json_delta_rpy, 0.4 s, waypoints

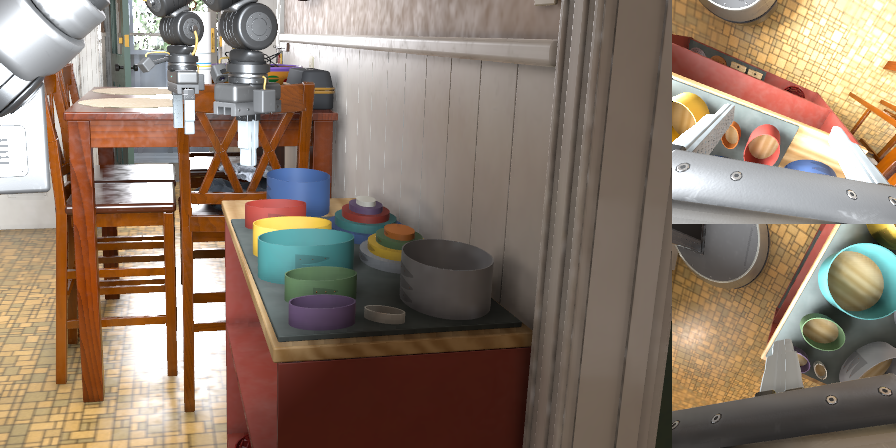R 439 -140 253, 0 0 -100, 85 53 0, 0. L 439 371 249, 0 0 -100, 0 100 0, 110. Base. Camera 86 -1366 451, 37 90 -23, 92 -38 2

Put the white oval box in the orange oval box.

{"right": {"position": {"x": 34.5, "y": -30.7, "z": -24.8}, "rotation": {"roll": 0.0, "pitch": 0.1, "yaw": -32.6}}, "left": {"position": {"x": -0.1, "y": -0.1, "z": 0.2}}}
